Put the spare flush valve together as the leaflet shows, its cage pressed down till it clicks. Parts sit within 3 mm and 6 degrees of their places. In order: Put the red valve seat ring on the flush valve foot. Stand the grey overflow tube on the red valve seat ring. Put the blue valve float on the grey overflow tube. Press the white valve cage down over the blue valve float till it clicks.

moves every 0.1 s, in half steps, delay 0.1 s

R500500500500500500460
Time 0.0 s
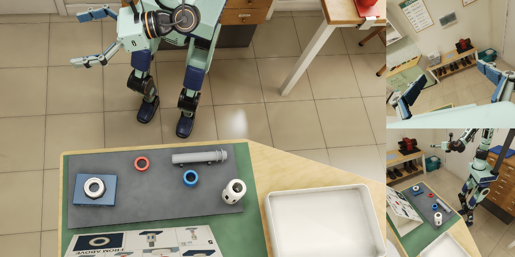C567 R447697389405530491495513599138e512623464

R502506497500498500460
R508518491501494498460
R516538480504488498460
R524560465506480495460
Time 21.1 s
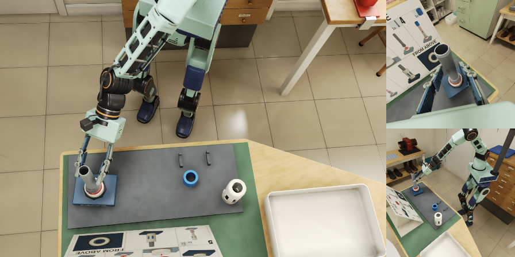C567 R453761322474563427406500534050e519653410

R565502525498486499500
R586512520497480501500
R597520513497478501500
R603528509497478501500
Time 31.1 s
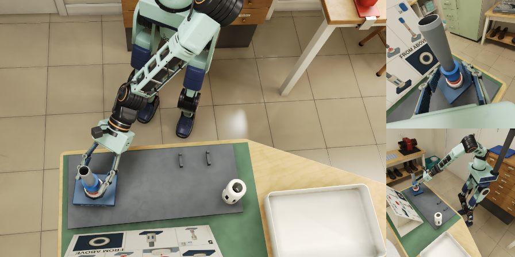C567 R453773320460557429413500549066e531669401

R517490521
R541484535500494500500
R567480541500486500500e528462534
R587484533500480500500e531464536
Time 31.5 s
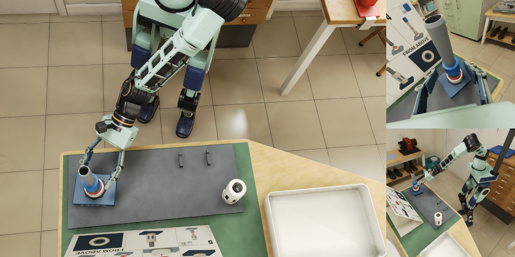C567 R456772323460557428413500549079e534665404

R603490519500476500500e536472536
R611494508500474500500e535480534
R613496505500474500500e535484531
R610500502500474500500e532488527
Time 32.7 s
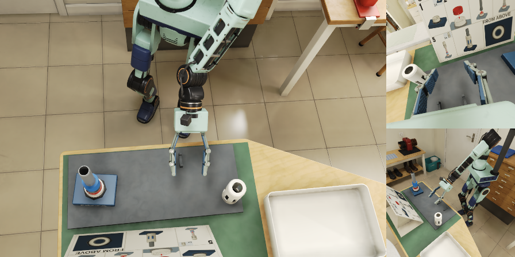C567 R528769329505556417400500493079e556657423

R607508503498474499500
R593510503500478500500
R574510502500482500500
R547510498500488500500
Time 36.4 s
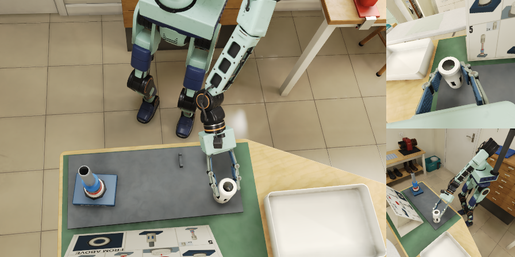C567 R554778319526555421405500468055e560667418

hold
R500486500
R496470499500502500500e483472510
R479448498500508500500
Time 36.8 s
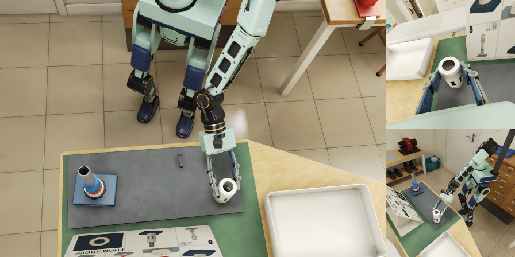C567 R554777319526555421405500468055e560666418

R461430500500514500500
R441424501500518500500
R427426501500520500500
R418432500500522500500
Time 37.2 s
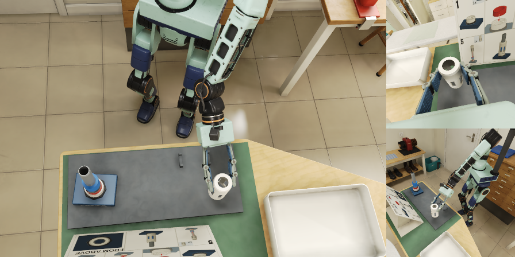C567 R548765319520555419403500476055e554654424

R412434498500524500500
R412438498500522500500
R409442498500522500500
R406444499500524500500
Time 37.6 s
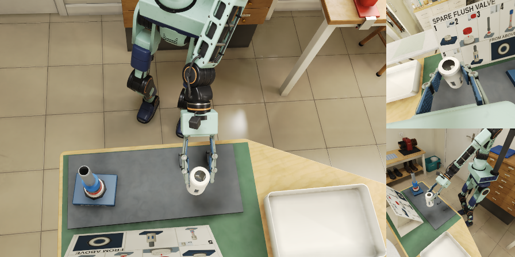C567 R530750320507555417400501492055e546644431

R405446501499522502500
R405448501499522502500
R402448498500524500500
R402450498500524500500
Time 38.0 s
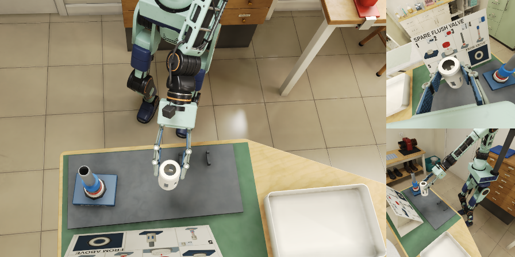C567 R506736320491555417401500511055e538637436

R403452500500522500500
R403454500500522500500
R401456500500522500500
R399456499499522502500
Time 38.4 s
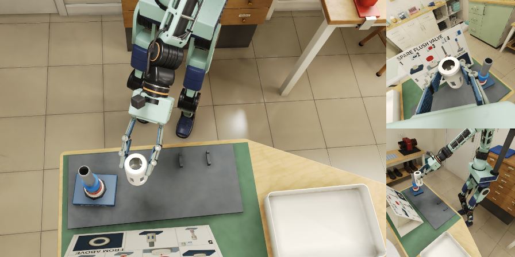C567 R487727320479556420403501526055e530633439

R399460499499522502500
R406468499500522500500
R415476500500520500500
R437490500499514502500
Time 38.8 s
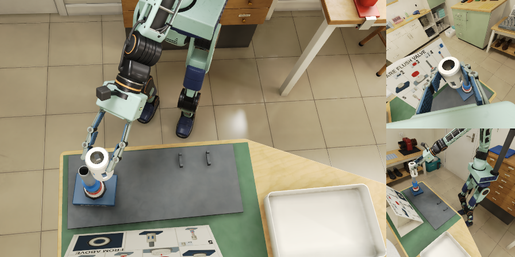C567 R462717321464556425410501543055e522632439

R461502500499508502500
R483506500
R496504499
R500504500
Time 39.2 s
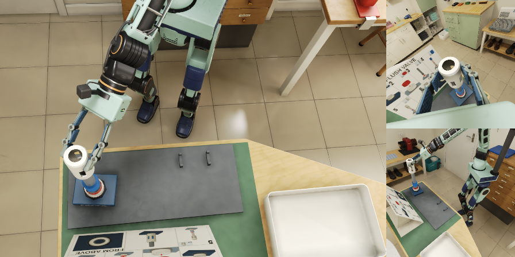C567 R452717321459556428413500550055e520633436

hold
hold
hold
hold
R500508500
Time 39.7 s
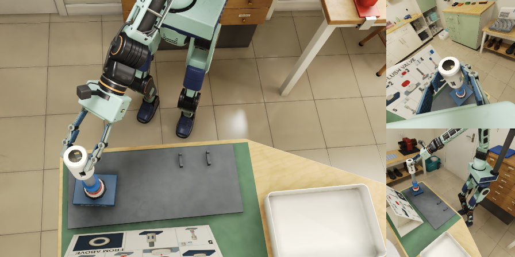C567 R452717321459555428413500550055e520633435

R500520500
R500538500
R500552500
R500566500e518530456
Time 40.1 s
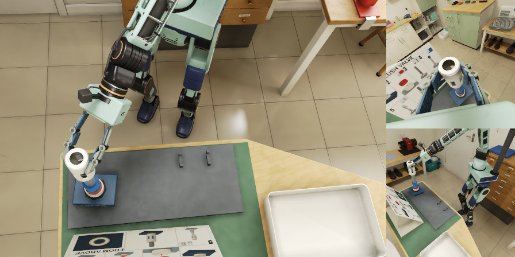C567 R453723321459556428413500550055e522635432

R500572500e515534452
R497572501e518538452
R499564502e518538456
R499548502
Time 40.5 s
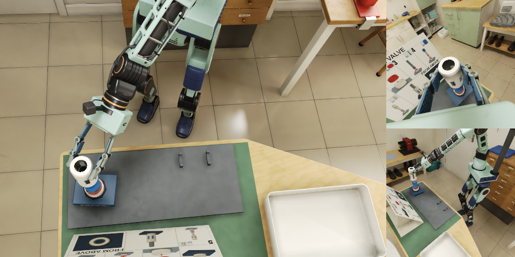C567 R452739320459555428413500550055e526643422

R502532501
R502518501
R500510500
hold
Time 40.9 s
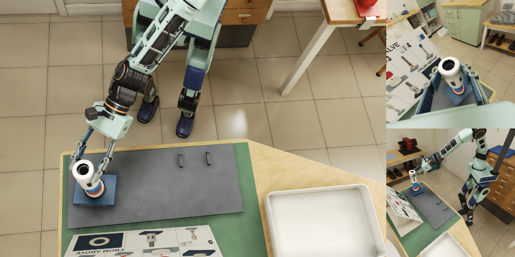C567 R452745320459555428413500550055e528648417

R500500500
hold
hold
hold
R500504500
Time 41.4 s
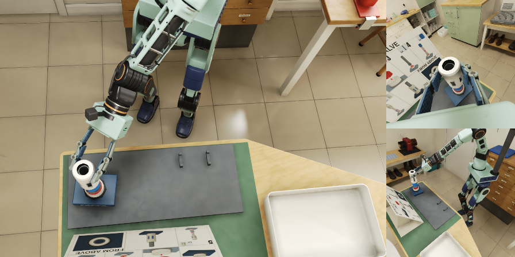C567 R452745320459555428413500549055e528648416

R500510500
R500516500
R500518500
R500520500
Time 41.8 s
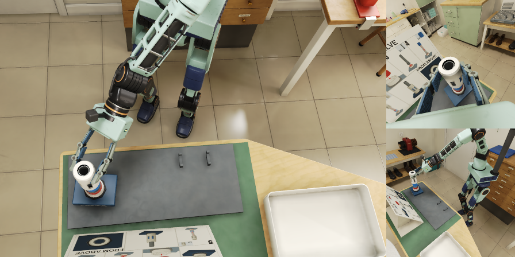C567 R452748320459555428413500549055e529649415

R500520500
R500518500
R500516500
R500510500497500501500
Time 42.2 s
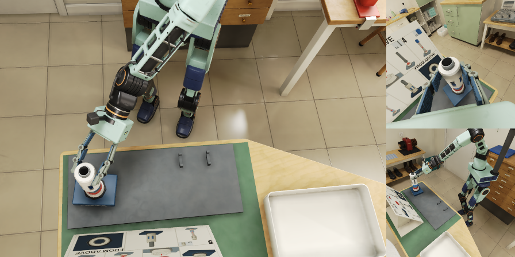C567 R452752320459555428413500549055e530653412

R500504500494500501500
R500504500497500498500
R501504498502500494500
R503504499506500495500
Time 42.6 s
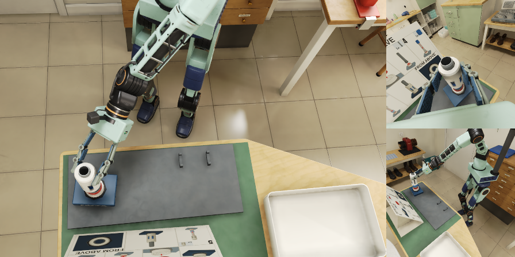C567 R452752320460554426413502549055e530654411

R502504501508500498500
R499504502507500505500
R497500501500500507500
R500500500
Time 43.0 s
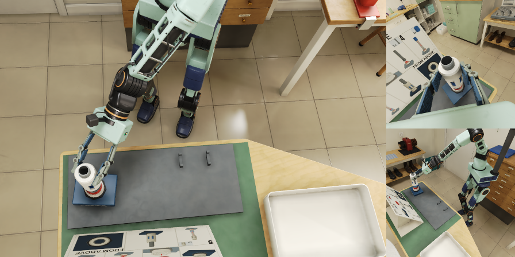C567 R452753320460558429413500549055e528652412

R501502498496500499500
R501502498497500498500
hold
hold
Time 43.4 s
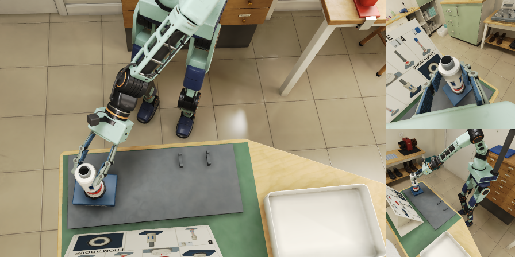C567 R452753320459555428413500549055e530654411

hold
R499510502
R499522502
R500530500
R503534499
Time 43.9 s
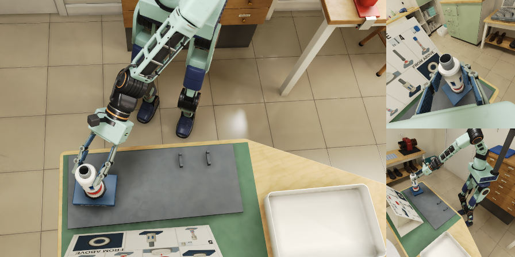C567 R452756320459556428413500549055e531656410

R502530501
R502526501
R500520500
R500518500
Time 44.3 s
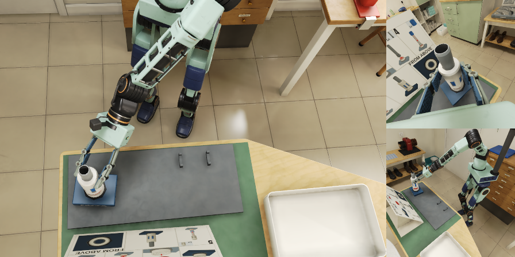C567 R453762320459555428413500549055e532661406

R500516500
R500516500
R500518500500500500500
R500524500
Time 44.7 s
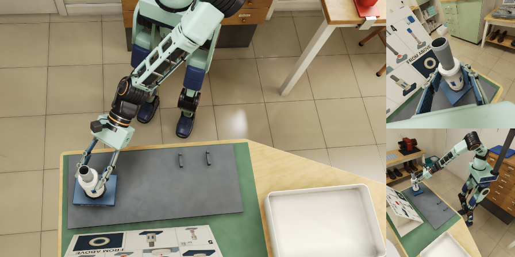C567 R453765320459555427413501549055e533664404

R502530501
R502536501
hold
hold
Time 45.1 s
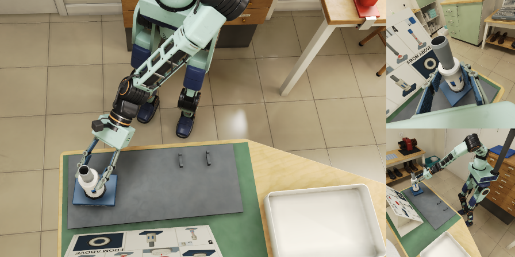C567 R453766320458552426413501549055e534667403

R500524500
R500514500
R500504500
R500496500
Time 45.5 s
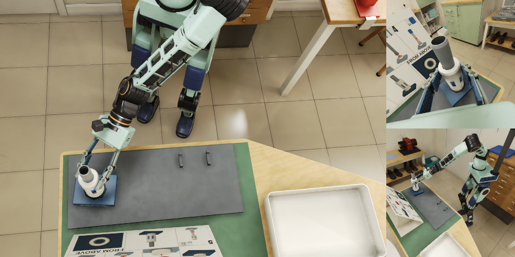C567 R453766320459553426413501549055e534666404

hold
hold
R500496500500502500521
hold
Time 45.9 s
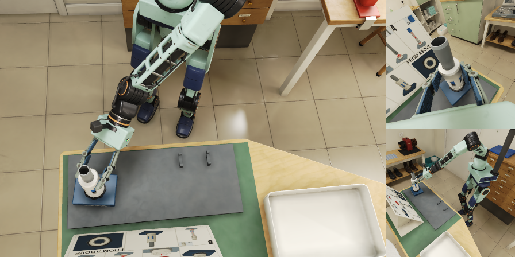C567 R453765320459555427413501549055e533664404

hold
hold
R502500501
R506496509
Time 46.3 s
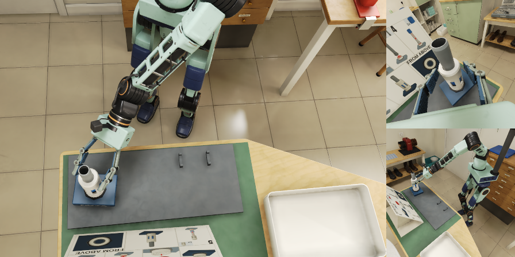C567 R453765320459555427413501550076e533664405

R511492522
R522484542e512470528
R533472559e521456543
R540458569e531448557
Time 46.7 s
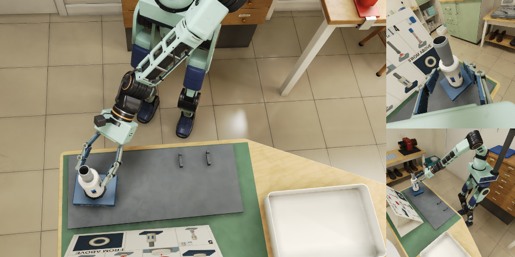C567 R455764324459555427413501550076e535660408

R542450573
R537448566
R530452555
R522466539
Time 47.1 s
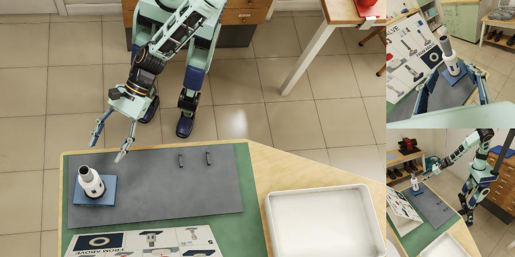C567 R465753340459555427413501550076e542648422

R514478522
R506490509
hold
hold
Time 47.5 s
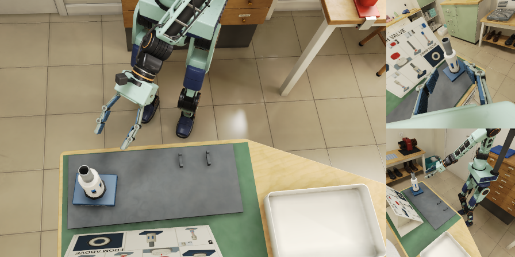C567 R468747346459555427413501550076e544642431

hold
R500500500500498500500
hold
hold
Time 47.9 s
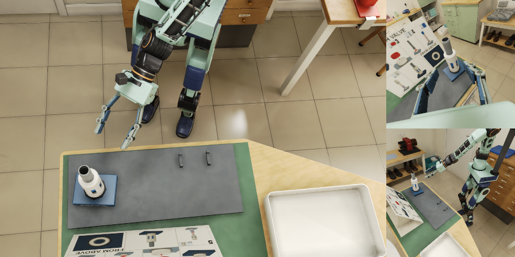C567 R468747346459555427413501549076e543642431

hold
hold
hold
hold
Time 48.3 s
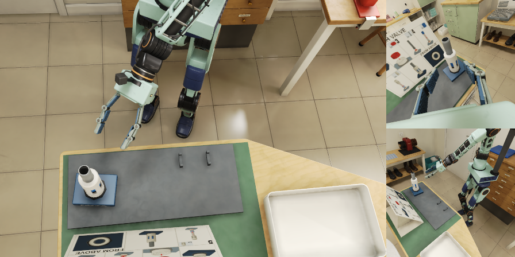C567 R468747346459555427413501549076e543642431

hold
hold
hold
hold
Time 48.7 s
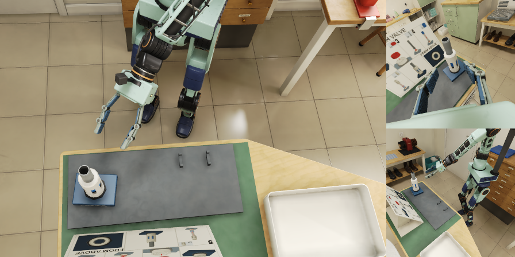C567 R468747346459555427413501549076e543642431

done
